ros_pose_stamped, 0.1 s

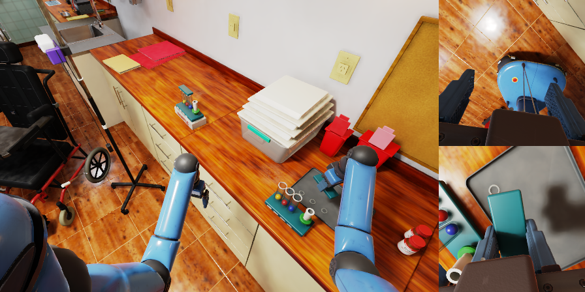R 654 -246 132, 18 11 -98, 57 -82 1, 37. L 478 237 81, 0 0 -100, 0 -100 0, 94. Base. Camera 107 22 829, 66 19 -73, 28 -96 0
right_pose: {position: {x: 0.6540, y: -0.2462, z: 0.1320}, orientation: {x: -0.949, y: -0.298, z: -0.100, w: 0.025}}
right_gripper: {position: 0.0367}
left_pose: {position: {x: 0.4781, y: 0.2369, z: 0.0813}, orientation: {x: -1.000, y: 0.000, z: 0.000, w: 0.000}}
left_gripper: {position: 0.0940}
base: {forward: 0.0000, left: 0.0000, turn_left: 0.000}

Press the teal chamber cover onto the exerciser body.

right_pose: {position: {x: 0.6319, y: -0.2023, z: 0.1572}, orientation: {x: -0.926, y: -0.363, z: -0.099, w: 0.036}}
right_gripper: {position: 0.0268}
left_pose: {position: {x: 0.4782, y: 0.2368, z: 0.0814}, orientation: {x: -1.000, y: 0.000, z: 0.000, w: 0.000}}
base: {forward: 0.0002, left: 0.0000, turn_left: 0.000}
